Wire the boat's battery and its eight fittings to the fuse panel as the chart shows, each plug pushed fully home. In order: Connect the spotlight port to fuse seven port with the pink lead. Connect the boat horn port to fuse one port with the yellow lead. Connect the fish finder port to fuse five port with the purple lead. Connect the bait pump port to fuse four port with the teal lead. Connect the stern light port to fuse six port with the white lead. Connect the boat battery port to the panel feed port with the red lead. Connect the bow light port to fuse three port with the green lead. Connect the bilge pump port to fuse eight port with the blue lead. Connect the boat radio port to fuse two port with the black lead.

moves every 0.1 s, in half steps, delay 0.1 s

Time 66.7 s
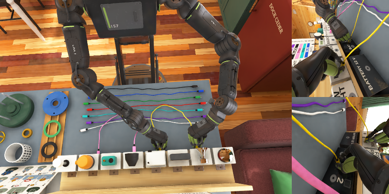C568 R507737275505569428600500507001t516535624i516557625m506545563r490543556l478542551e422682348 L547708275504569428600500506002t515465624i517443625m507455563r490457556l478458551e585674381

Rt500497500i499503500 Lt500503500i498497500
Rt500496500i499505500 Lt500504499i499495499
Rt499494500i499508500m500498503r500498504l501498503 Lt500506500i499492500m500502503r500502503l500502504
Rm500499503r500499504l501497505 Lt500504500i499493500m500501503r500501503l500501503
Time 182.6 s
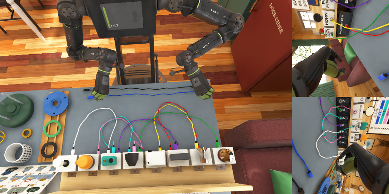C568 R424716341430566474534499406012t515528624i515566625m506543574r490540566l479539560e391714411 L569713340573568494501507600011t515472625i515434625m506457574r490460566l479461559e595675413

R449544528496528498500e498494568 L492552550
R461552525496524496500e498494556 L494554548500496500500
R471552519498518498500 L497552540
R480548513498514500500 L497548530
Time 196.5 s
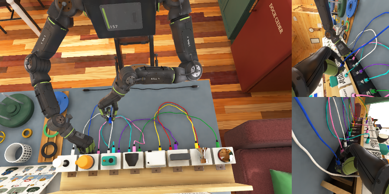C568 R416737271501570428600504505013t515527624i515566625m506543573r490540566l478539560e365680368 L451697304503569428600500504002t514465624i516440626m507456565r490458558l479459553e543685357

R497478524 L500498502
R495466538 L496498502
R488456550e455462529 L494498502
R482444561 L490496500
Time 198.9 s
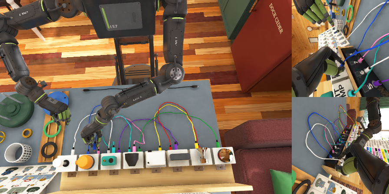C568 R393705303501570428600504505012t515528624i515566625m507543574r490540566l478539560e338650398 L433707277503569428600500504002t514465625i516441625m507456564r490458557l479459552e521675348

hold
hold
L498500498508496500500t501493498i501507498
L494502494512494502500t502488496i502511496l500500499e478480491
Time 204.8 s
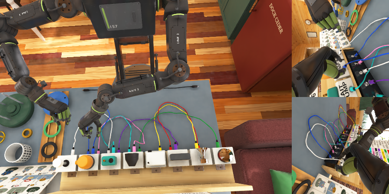C568 R393705303500570428600504505012t515528624i515566625m507543574r490540566l478539560e337649399 L433699288510573432599500515012t515473624i516434625m506457574r490460566l479460559e526664343

R507498530500520502500 L552488574500476500500e526510505
R509498538498524500500 L562500568498474498500
R509498536498524500500 L560506556498476498500
R509500534498520498500 L555508544498480498500
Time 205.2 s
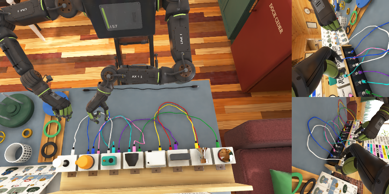C568 R394706309491569429600505491012t515528624i515566625m507543574r490540566l478539560e336645403 L443696304522572434595501532012t515473624i516434625m506457574r490460566l479460559e532667345

R509498530498520498500 L549510538500482498500
R509500530500520500500 L551512540500482498500
R511498528500526500500 L564512548498476500500
R511496524498530498500 L576514557498472500500
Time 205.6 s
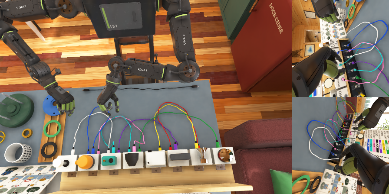C568 R395706316480569430597504476012t515528624i515566625m507543574r490540566l478539560e336641406 L455699314531571437589501545012t515473624i516434625m506457574r490460566l479460559e537671347

R514498514496534498500 L584518559498470498500e529522519
R514500504496534498500 L588518557498468498500e531520519
R512504496496534498500 L593520547498468498500
R512508494498532500500 L597522539498468498500
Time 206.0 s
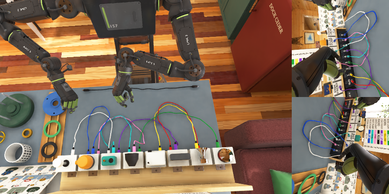C568 R397706319465568436589502454012t515528624i515566625m507543574r490540566l478539560e336645404 L473702326544571444577502564012t515473624i516434625m506457574r490460566l479460559e545676352

R512512496498532500500 L601522529498466498500
R512514500498532500500e519556465 L603522521500466500500e561508534
R514516506498532500500 L606524515498468500500e567500538
R514518510496532500500 L608522510498468498500e569498544
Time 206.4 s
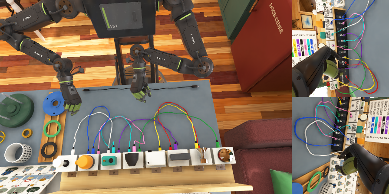C568 R398709318451568445574500433012t515528624i515566625m507543574r490540566l478539560e340658397 L495707333556570456559503580012t515473624i516434625m506457574r490460566l479460559e557680360

R511520518498532500500 L606522505498466498500e567494546
R511520524498532500500 L606522505498466498500e566488548
R513522530498532500500 L606522509498468498500e564484552
R513522536498532500500 L604520513498468500500e562482554
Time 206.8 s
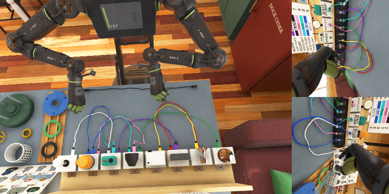C568 R400713322439567457556498417012t515528624i515566625m507543574r490540566l478539560e346671391 L519713335566569470537504593012t515473624i516434625m506457574r490460566l479460559e573679370

R511522544498532500500 L599522521498468500500e556482556
R508522550498530500500 L591522529498472500500e548482556
R506526556498528500500 L575524534498478498500e538484549
R506530562498526500500 L561528540498482498500
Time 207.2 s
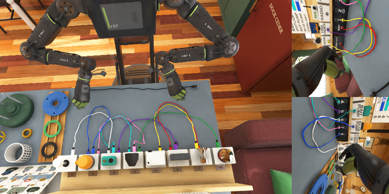C568 R402719332432567471535496406012t515528624i515566625m507543574r490540566l478539560e354683390 L541718340571569485515506599012t515473624i516434625m506457574r490460566l479460559e585675383

R504532568498522500500 L543530543498486500500
R500532570500520500500 L529530545500490500500
R500534570500518500500e522540555 L522532551500492500500
R500534568500518500500e526544571 L520532553500494500500
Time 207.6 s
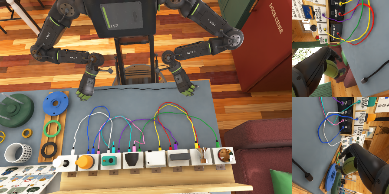C568 R403726347428567483518494402012t515528624i515566625m507543574r490540566l478539560e359692395 L551725349572569493504506600012t515473624i516434625m506457574r490460566l479460559e590673392

R500530558498516500500e524536567 L518528549500496500500
R500528546498514500500e522526555 L517526545500496500500
R499522530500512500500e519518541 L513520532500496498500
R499514516500508500500e513512526 L507512520
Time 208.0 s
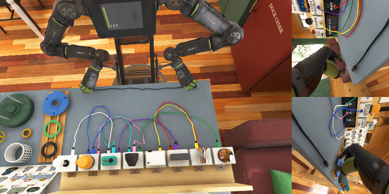C568 R403733360427567491506493400012t515528624i515566625m507543574r490540566l478539560e364700409 L556731360572569495500507600012t515473624i516434625m506457574r490460566l479460559e592674398

R500506508500504500500 L502506510500498500500
hold
L500498500
hold
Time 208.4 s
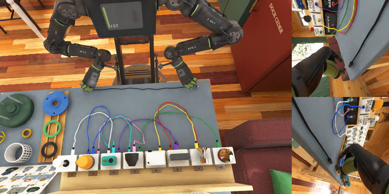C568 R403735362426567494502493400012t515528624i515566625m507543574r490540566l478539560e366701413 L557733363573569496499507600012t515473624i516434625m506457574r490460566l479460559e592675399

hold
hold
R498502498 L498500498
R496502496 L496500498
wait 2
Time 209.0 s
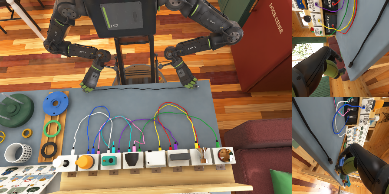C568 R403735362426567494502493400012t515528624i515566625m507543574r490540566l478539560e366701413 L557733363573569496499507600012t515473624i516434625m506457574r490460566l479460559e592675399

hold
R498510500 L506504500
R496522498e501500518 L512512500
R494528498500498500500e505504530 L510524500
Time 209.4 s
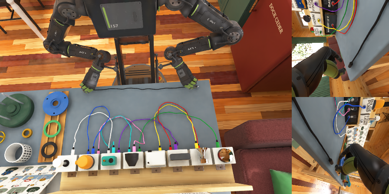C568 R402737362426567494502493400012t515528624i515566625m507543574r490540566l478539560e366701413 L558734363573569496498507600012t515473624i516434625m506457574r490460566l479460559e592675399

R496532500e509506532 L508534500
R498528500e509506524 L504534500
R498522500e509504518 L500528500
R500516500e509504516 L498520500
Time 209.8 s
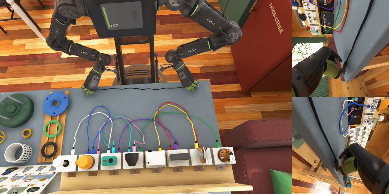C568 R402743361426567493503493400012t515528624i515566625m507543574r490540566l478539560e367702419 L559741363573568496498507600012t515473624i516434625m506457574r490460566l479460559e592676400

R500512500e507504516 L500510500
L500504500
R496508500t505499501 Lt502500501
Rt505502500i501497500l501500499 L500502498t503500501
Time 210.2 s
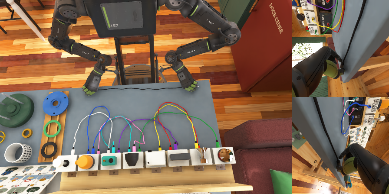C568 R402744361426567493503493400012t511528624i515566625m507543574r490540566l478539560e369703422 L559743363573569496498507600011t513472624i516434625m506457574r490460566l479460559e591677400

Rt505507499i501493499m500500497r500501498l501501498
Rt505509498i501492498r500500497l501500497 Lt504501501
R496506500t505507499m500500497l501500497 L500500498t505501501
R498504502t504505499i501493498m500500497r500500497l500500497e504500512 Lt504495500i499505500
Rt504507498i502490497m500500497r500500497e506502514 Lt503494500i500510500
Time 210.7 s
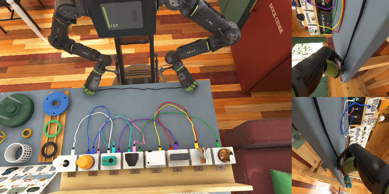C568 R402744361426567493503492400005t512534623i515564625m507543571r490540563l479539557e369703422 L559743363573569497498507600012t512472624i516434625m506457574r490460566l479460559e591677400

Rt504507498i502490497m500500497l500500498 Li500505500
Rm500500497r500501497l501501498 Lt503494500i501505500
Rt503505499m500500497l501501498 Lt503496499i501504499
Rm500500497r500501497l500501498 Lt503492498i501509498m500500498r500500498l500500499
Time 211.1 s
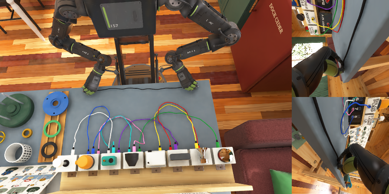C568 R402744361426567493503492400001t513536622i516561624m507544568r490540560l479540554e370703423 L559743363573568497498507600004t512468625i516440626m506457574r490460566l479460559e591677400

Rt503506499m500500497l500501498 Lt503488496i502513496m500500497r500500497l500500497
Rr500501498 Lt503487496i502513495m500500497
Lt503487496i502514495m500500497r500500497l501500498
Ri502490498m500501499r500501499l500501499 Lm500500497r500500497l501499498
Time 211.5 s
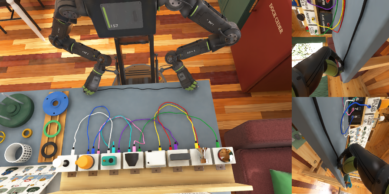C568 R402744361426567493503493400001t513537622i516561624m507544564r490541557l479541552e370703423 L559743363573568496499507600001t513465624i516442625m506457571r490460563l479460557e591677400

Lm500500497l501499498
R498500502 L498496500m500500497r500500497l500500498
R500496502t503508498i502490497r499501499e504500512 L498490500m500500497l500500498
R500486500e507502516 L498480498t502489497i502511496m500500497r500499497l500500498
R502476498500498500500t501507498i500492497e506502512 L498474496500504502500t501493498i501507498m500500497l500499498
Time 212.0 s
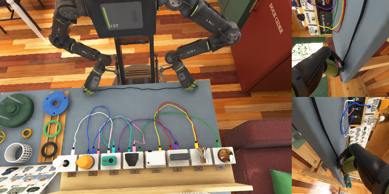C568 R402744361426567493503493400001t514536623i516560625m507545563r490542556l478542551e370703424 L559743363573569496499507600001t513465624i516442625m507456567r490460560l479460554e591677400

R504472492500494500500t500503499i500496499e502500502 L496470492500512502500t502495499i501506498m500499498
R506472486500492500500t500502500i500497500m500500501r500500501l500499501 L496470486502518504500r500498500
R509472480500490500500m500500502r500500502 L497474478502526506500m500500501l500500501
R509474478502486500500t500503499i500496499l501499502 L495476472502532506500t501493498r500499501
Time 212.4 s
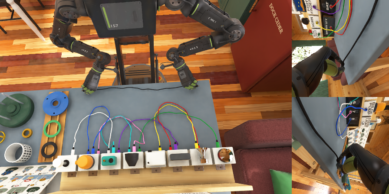C568 R403738359427567490507493400002t514535623i516561625m507545563r489543556l478542551e370703425 L558737361571570491506506600003t514467624i516442625m507455565r490459558l478459552e594672401

R509476476502484500500t500505499i500495499 L495476466504534506500t500492498
R511478474500484500500m499500501 L497476464504534508500t500491498i501508498
R515478472500484500500i501495499r500499501 L497476464504534508500t501490497i502509497m500499499r500500499l501500499
R519478471500482500500t501505499 L495476466504536506500t502489497i502511497m500499498r500499498
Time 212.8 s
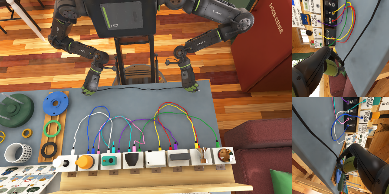C568 R406733354428567483518494402002t513535624i515560625m507544565r490543558l479541553e369703422 L557732353563574476531505595002t513466624i516442625m507456566r490458559l478459553e600660406

R525478469500480500500i501494498m500500501 L491474468504536506500t502488496i502512495l500499498
R533480465502478500500 L491470470506536506500t502487496i502513495m500500498r500499498
R539480461502474502500 L489468474506534506500
R543480461500472502500 L487468474506534506500
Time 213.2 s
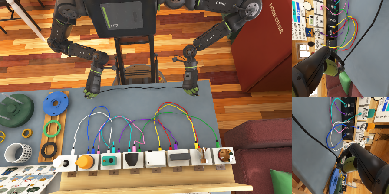C568 R412729346431567473532495406002t513535624i516560625m506544566r490542559l479541553e369704416 L555726345551577463555503583002t513466624i516443625m507455564r490457557l478458551e603649412

R545478459500472500500e505502456 L487468472506536504500
R545478459502472500500 L487468470506536504500
R545478459502472500500t501507498 L487470466504536504500
R545478459502472500500t501506499 L487470464504536502500
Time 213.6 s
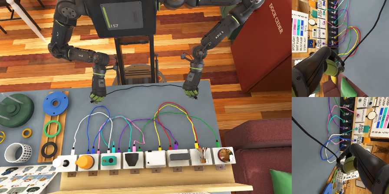C568 R422724337437567460551497414002t513535624i516560625m506544566r490542559l479541553e371705407 L552720339538581454575502566002t513466624i517443625m507455563r490457556l478458551e604642417

R541478461502472500500t501507498i501494498 L487470464502534500500
R537478463500474500500 L487472466502532500500
R535480465500476498500t501508498i501493498m500500499r500501499 L489474468500530500500
R535480465502476498500t500506498i500494498l500500499 L489472466500530498500
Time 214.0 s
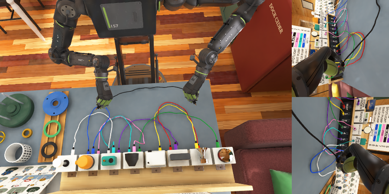C568 R432720328446567449568498427001t513536624i516560625m506544566r490542559l479541553e374704397 L550714330525582448589501545002t513466624i517443625m507455563r490457556l478458551e604641417

R537478465502474500500t500505499 L489474468500530498500
R539476463500472500500t500506498i501493498 L487472466498534498500t502488496i501511496
R545474463500472500500t501508498i501492498 L485470463496534500500t502487496i501512496
R553472466502470500500t501510497i501491498m500500499r500500499 L479470465494530500500t502490497i500510497
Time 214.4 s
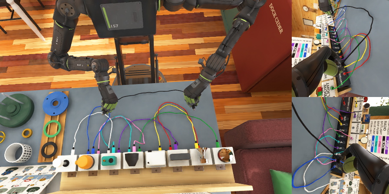C568 R441715319457567440581499441002t513535624i516560625m506544565r490542558l478541552e375702388 L547708322513581443597500523002t513466624i517443625m507455563r490457556l478458551e603643413

R561472470502468500500t502511497i502490497m500501498l500501499 L475476471494524498500i501510497
R571468476502468498500t502511496i502488496r500501498 L471478475492516498500t502493498i501508497
R579464483502468498500t502512496i502487496 L469480479492510500500t502494499i501506498m500500501r500501501l501501501e495504472
R586462487500468500500i502488496 L467482483492504500500m500500502e495500474
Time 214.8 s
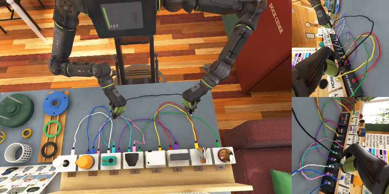C568 R456710312472568433592500461001t513536624i516560625m506545563r490543557l478542551e380699376 L542703315503578437600500505002t513466624i516442626m507455563r490457556l478458551e602645406

R590462489500466500500 L464484485490500500500r500501502l501501502
R592462489502466500500 L462486485490500500500t501493498m500500502
R586464491502468500500 L464486487490500500500
R576466492502472500500 L466486489492500500500
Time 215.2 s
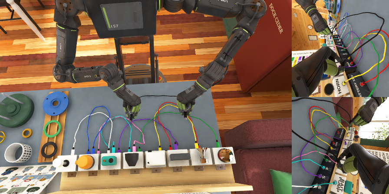C568 R477702309489569428599501486001t513536624i516559626m506545563r490543556l478542551e392695363 L535699310502574432600500503003t513466625i516442625m507455565r490458558l479459553e601646400

R560472494502478500500 L472488491492500500500
R542480495500484498500 L480492493
R524488499500490498500t502511496i501489496 L488494498
R508492500t502507498i501493498m500500499 L494496500498500500500
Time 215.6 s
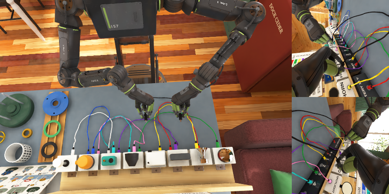C568 R492696307501570428600502503001t513536624i516559626m506545563r490543556l478542551e401690355 L530697307502570429600500503003t513466625i516442625m507455565r490458558l479459553e600647397

Rt501505499i500495499m500499500 L496496502
Rm500499502r500499501l501499501
R498498502i500495498r500499502l501499502
Rt502506498m500500502
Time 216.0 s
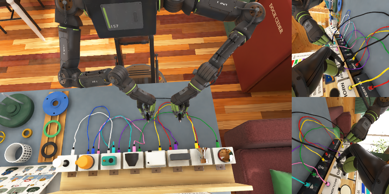C568 R493696306502570429600501504002t513536624i516560626m506544563r490543556l478542551e402689354 L529697307502569428600500503003t513466625i516442625m507455565r490458558l479459553e600647396

hold
R498498504 L498498504
hold
L496498504
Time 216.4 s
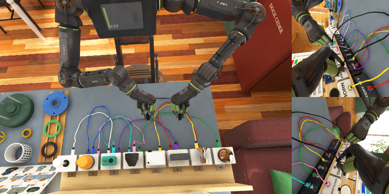C568 R493696306502570429600501504001t513536624i516560625m506544565r490542558l478541553e402689354 L529697307502569428600500503003t513466625i516442625m507455565r490458558l479459553e600647396

R496498502
hold
hold
hold
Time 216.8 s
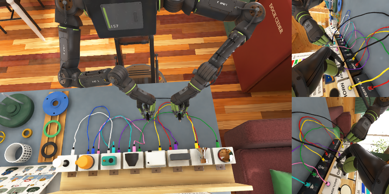C568 R493696307502570429600501504001t513536624i516560625m506544565r490542558l478541553e401689355 L529697307502569428600500503003t513466625i516442625m507455565r490458558l479459553e600647397

Rt500505499m500500501
hold
R498506500 Lt500494498
R496518498
R494538492
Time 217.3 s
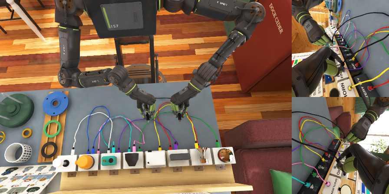C568 R493696306502570429600501504002t513536624i516560625m507544566r490542558l478541553e401690355 L529697307502569428600500503003t513466624i516442625m507455565r490458558l479459553e600647396

R492554486
R491568478502500500500
R493576472
R495576464
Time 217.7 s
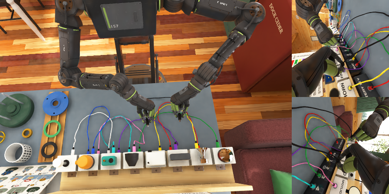C568 R492708303502571429600501504002t513536624i516560625m507544566r490542558l478541553e399693358 L529697307502569428600500503003t512466624i516442625m507455565r490458558l479459553e600647396

R497570456500500498500t501507498i501493498
R500564452502500498500t501508497i501492498m500500499
R500560450t502509497i502491497m500500498r500500499l500501499
R500550450t502510497i502490497r500501498
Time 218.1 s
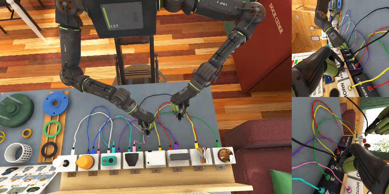C568 R492725294502571430600501504001t512536624i516560625m507544566r490542558l478541553e401694359 L529697307502569428600500503003t512466624i516442625m507455565r490458558l479459553e600647396

R500540454t502511496i502488496m500501498
R499528462t502512496l500500499
R499516470
R499508480t502509497i501491497r500500499
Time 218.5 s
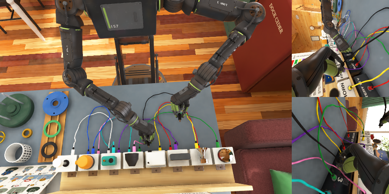C568 R492735283502572430600501504001t513537624i516560625m507545563r490543557l478542552e406693357 L529697307502569428600500503003t512466624i516442625m507455565r490458558l479459553e600647397

R498504490t503504499i501494498
R500498496m500499501r500499501l501500501
Rm500499502
Ri500495499r500499502l501499502
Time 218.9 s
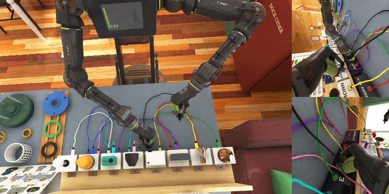C568 R492736280502571430600501504002t514535624i516560625m507545563r490543556l478541551e407691355 L529697307502569428600500503003t512466624i516442625m507455565r490458558l479459553e600647397

hold
hold
hold
R498500496502500500500
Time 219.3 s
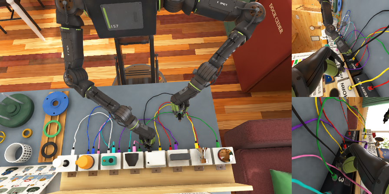C568 R492736280503571430600501504002t515535624i516560626m507544565r490542558l479540553e407691355 L529697307502569428600500503003t512466624i516442625m507455565r490458558l479459553e600647397

R500500492504500500500t501509498i501490497m500500501
R504500490t502512496i502487495m500500499r500501499l500501499
R504500492t501513496r500501498
R502498492m500501498
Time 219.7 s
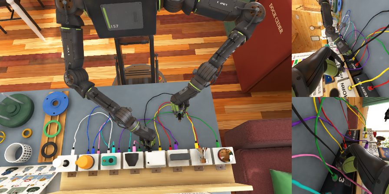C568 R493737278502573432600501504001t515536624i516559625m507544565r490542558l479541553e409690354 L529697307502569428600500503003t512466624i516442625m507455565r490458558l479459553e600647397

R502500494i502488496l500501499
R500498496t502513496
R496496496
R496496496
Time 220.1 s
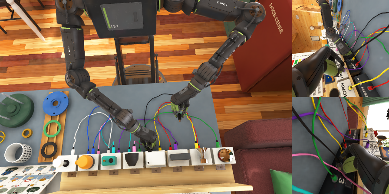C568 R494737276502573431600501505001t515536624i516559625m507545563r490543557l478542551e411689353 L529697307502569428600500503003t512466624i516442625m507455565r490458558l479459553e600647397

Rt502516495i503485495
Rt502518493i503482493
Rt502521492i503479492
Rt503526489i504474488
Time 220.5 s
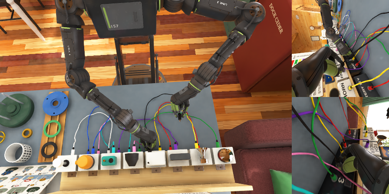C568 R493737276502573432600501505001t515536624i517559625m507545563r490543557l478542551e411688353 L529697307502569428600500503003t512466624i516442625m507455565r490458558l479459553e600647396

R496496498t504529487i506471486
R496496496t504530486
R496496494
R496496492r499500499
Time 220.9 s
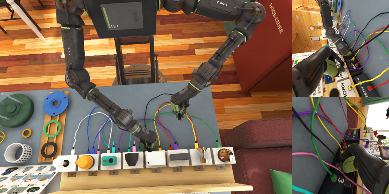C568 R493737276503573432600501505000t515537624i516558625m507545563r490543557l478542551e411688352 L529697307502569428600500503003t512466624i516442625m507455565r490458558l479459553e600647396

R494496490
R492496488
R492496486
R493496484
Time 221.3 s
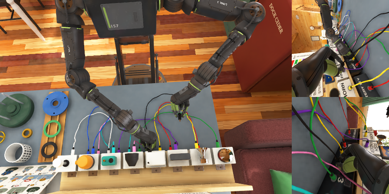C568 R494737275503573432600501505000t516537624i516558625m507545563r489543556l478542551e411688352 L529697307502569428600500503003t512466624i516442625m507455565r490458558l479459553e600647396

R491498484
R491498484
hold
R490500486
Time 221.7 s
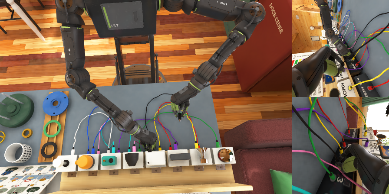C568 R494736274503573432600500505000t518537624i516558625m507545563r489543556l478542551e412687351 L529697308502569428600500503003t512466624i516442625m507455565r490458558l479459553e600648396

Rt501520490i505477488
Rt500515494i504482492
R490508498t498496501i500501500m499498511r501497510l501497508
Rt498499500i500497499m500498509r501498509l501497507
